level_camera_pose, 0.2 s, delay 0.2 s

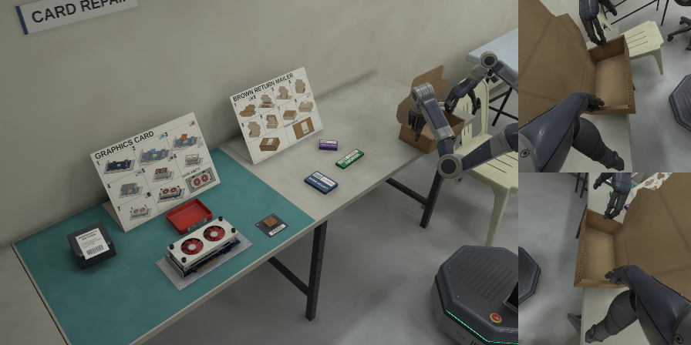R 920 1087 1793, 21 98 0, -96 20 -17, 96, tips 15 -12 123, 21 106 124, 4 103 123, -13 106 122, -28 105 102. L 666 1087 1592, -5 98 -20, -37 -20 -91, 96, tips 15 13 123, 21 -106 124, 4 -102 122, -12 -107 121, -28 -104 102. Base. Camera 1988, 0 63 78, 100 0 0
R730772698521598500404520483096t500500500i500500500m500500500r500500500l500500500 L667772648495598480463480409096t500500500i500500500m500500500r500500500l500500500 B500500500

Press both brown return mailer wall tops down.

R730766699529596498406528482096t499501500m499506504r500501499 L666766648496596472462472412096m499493504
